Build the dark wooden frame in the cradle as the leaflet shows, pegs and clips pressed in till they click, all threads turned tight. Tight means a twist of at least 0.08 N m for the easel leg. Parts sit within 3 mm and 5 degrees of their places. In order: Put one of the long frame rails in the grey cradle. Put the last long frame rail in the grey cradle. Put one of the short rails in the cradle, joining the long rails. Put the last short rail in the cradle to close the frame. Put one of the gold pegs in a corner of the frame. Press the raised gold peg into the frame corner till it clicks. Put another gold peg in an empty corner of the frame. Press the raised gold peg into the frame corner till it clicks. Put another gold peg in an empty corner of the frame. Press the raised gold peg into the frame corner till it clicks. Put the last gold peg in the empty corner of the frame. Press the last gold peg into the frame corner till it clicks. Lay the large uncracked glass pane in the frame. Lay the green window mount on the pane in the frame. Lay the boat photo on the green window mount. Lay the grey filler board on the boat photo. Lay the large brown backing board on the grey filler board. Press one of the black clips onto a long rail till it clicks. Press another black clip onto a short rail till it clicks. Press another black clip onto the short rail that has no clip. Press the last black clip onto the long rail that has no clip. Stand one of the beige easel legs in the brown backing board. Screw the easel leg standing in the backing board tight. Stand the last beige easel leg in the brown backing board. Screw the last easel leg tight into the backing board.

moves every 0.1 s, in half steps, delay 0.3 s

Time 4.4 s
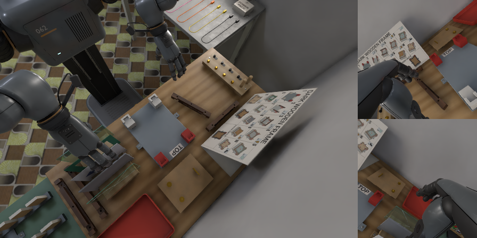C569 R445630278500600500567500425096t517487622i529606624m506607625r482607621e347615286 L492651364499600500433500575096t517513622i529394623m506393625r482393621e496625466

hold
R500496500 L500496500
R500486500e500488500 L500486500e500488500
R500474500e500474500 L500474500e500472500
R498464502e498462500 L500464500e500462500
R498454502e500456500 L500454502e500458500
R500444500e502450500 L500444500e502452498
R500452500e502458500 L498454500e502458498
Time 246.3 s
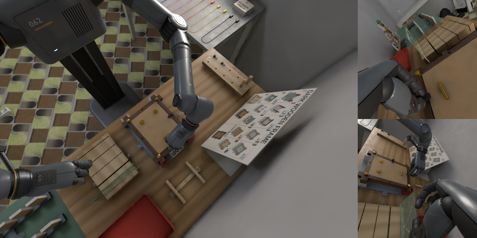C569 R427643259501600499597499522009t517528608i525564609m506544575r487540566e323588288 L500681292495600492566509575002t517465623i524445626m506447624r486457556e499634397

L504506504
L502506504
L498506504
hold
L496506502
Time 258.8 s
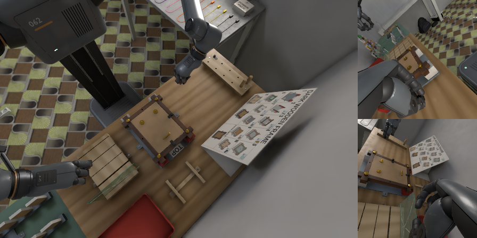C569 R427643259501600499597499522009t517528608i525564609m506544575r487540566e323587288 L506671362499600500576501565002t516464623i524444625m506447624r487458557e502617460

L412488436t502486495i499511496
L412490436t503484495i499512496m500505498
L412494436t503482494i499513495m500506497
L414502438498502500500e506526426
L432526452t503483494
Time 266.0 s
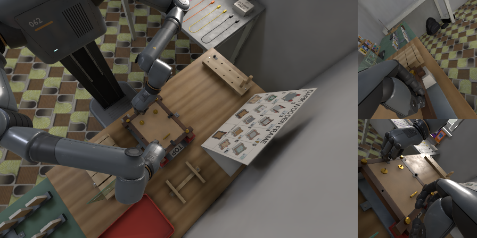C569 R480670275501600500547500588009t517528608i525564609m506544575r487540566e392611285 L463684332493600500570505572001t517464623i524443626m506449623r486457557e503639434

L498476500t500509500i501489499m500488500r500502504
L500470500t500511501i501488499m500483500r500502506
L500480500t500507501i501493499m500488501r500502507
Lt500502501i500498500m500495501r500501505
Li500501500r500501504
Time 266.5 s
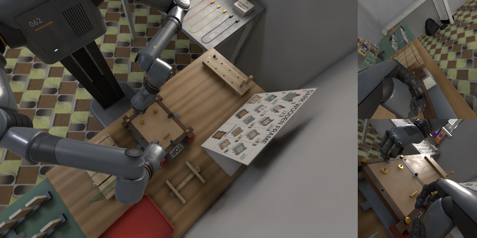C569 R480670275501600500547500588009t517528608i525564609m506544575r487540566e392611285 L463681332493600501571505571011t517468622i525438625m506443623r486457558e503638433

hold
R500496500 L500496500t500502500i500498500m500497500
R500474500 L500476500t500506500i501494500m500494500
R496450500500502500500 L504454502500496500500
R476430494500510500500 L526446508500480500500
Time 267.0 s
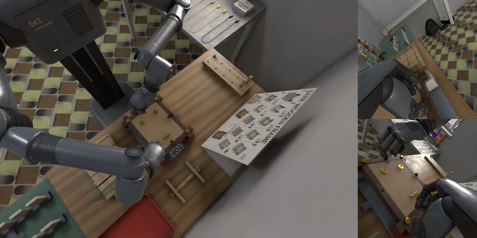C569 R480670275501600500547500588009t517528608i525564609m506544575r487540566e392611285 L463679332493600501571505571027t517475624i526431624m506432624r487460566e504637433

R450426486500522500500 L552452516500464500500
R424438478500534500500e386464464 L570474522500450500500
R404458474502542500500e368468472 L578498524500444498500
R396470470502546500500e358466488 L584510524500442498500
R394476470502548500500 L582512524502442498500
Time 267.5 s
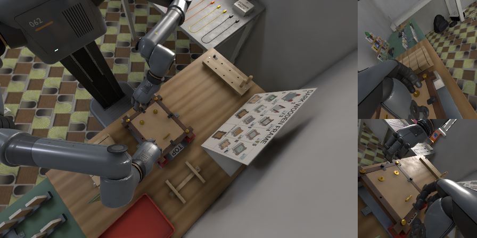C569 R475657273501600499555500584009t517528608i525564609m506544575r487540566e382606281 L469668334493600500560504580038t517480624i526425625m506426624r487460566e505631438

R396476472502548500500 L582510524502442498500
R398476472502546500500 L580510528500442498500
R404478472502542500500 L578512534500442500500
R414480476502538500500 L572512542502442500500
R436486480502530500500 L570512548502440498500
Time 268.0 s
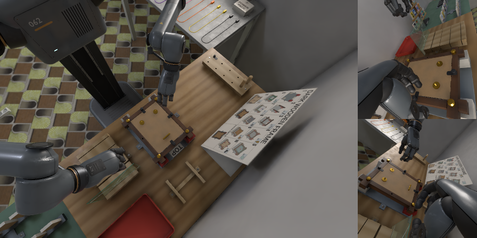C569 R448648265501600499585500553009t517528608i525564609m506544575r487540566e345596278 L491669340495600498510503599039t517481624i526425625m506426624r487460566e502626455

R458490486500520502500 L568512550502440498500
R480494494500510502500 L566512550502442498500
L566514552502440498500
L562512552504442500500
L556512556504442500500
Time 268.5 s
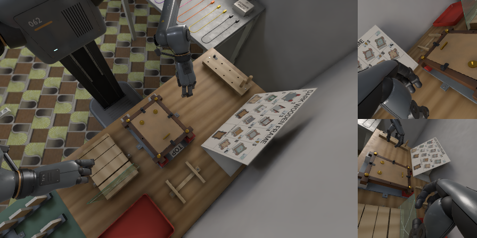C569 R427643259501600500597499524009t517528608i525564609m506544575r487540566e324588287 L510672352497600496456502590039t517481624i526425625m506426624r487460566e497623466

L544512560502442500500
L534512568502440500500
L526512574502440500500
L520512576504442500500
L518514576504442500500
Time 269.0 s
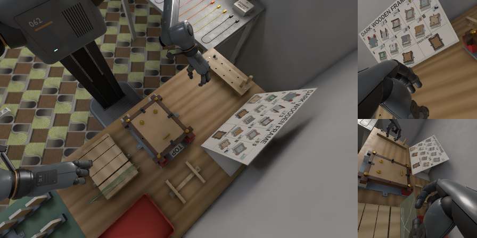C569 R427643259501600500598499522009t517528608i525564609m506544575r487540566e323588288 L526675367499600497415501552039t517481624i526425625m506426624r487460566e492625471

L518514574504442500500e484510512
L520512574504440502500e488510508
L522512572502440502500
L530514568502440502500
L536514562504442502500
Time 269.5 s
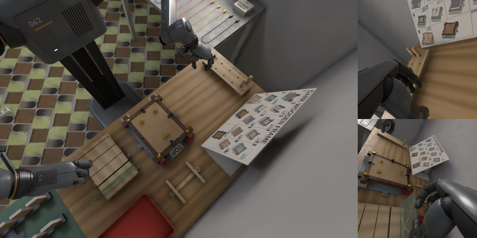C569 R427643259501600500598499522009t517528608i525564609m506544575r487540566e323588288 L533678387501600498400501499039t517481624i526425625m506426624r487460566e486628477

L542512556504442502500
L546512554502440502500e510522476
L548512552502440502500e512520474
L546512552502444502500e514522470
L542512548502448502500e516512474
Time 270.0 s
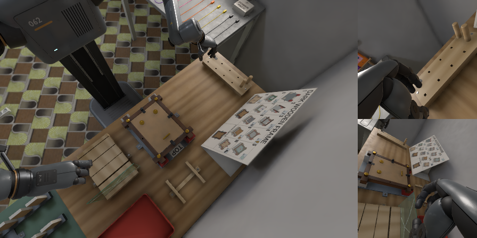C569 R427643259501600500598499522009t517528608i525564609m506544575r487540566e323588288 L542681405500600500416500446039t517481624i526425625m506426624r487460566e484634475

L536510542502454500500e520492482
L526514528500468500500e518484488
L514518516500484500500e510490494
L504512506500494500500e504496498
L500504502
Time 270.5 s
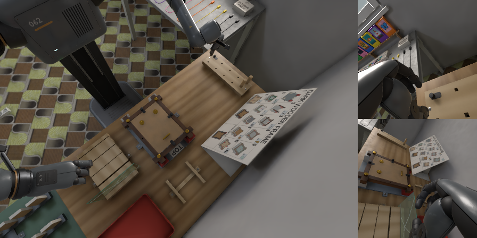C569 R427643259501600500598499522009t517528608i525564609m506544575r487540566e323588288 L554684419499600501453500411039t517481624i526425625m506426624r487460566e488637469

L500500500
hold
R500500500 L500502500t500496500i500502500m500502500
L502514496500498500500t500493500i500505500m500505500
L504526492500498498500
L506530490502498498500t500495500i500504500m500505500
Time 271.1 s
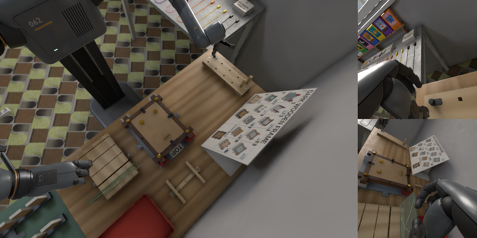C569 R427643259501600500598499522009t517528608i525564609m506544575r487540566e323588288 L556687421498600500460500408039t517481624i526425625m506426624r487460566e490636468

L506526492t500495500i500504500m500505500
L502520496i500504500m500505500
L500514498t500496500i500504500m500505500
L500508500t500495500i500504500m500505500
L500504500t500495500i500504500m500505500
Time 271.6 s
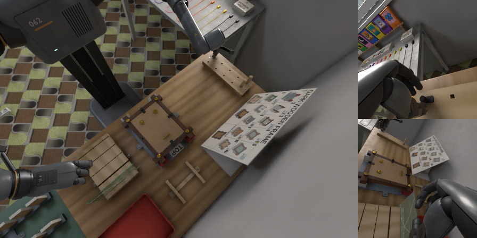C569 R427643259501600500598499522009t517528608i525564609m506544575r487540566e323588288 L557693419499600501462501408023t517472624i525432625m506433624r487460566e490639465

Lt500495500i500505500m500505500
Lt500495500i500505500m500505500
Lt500495500i500505500m500505500
L500500502t500495500i500505500m500505500
Lt500500499i500500499m500503500
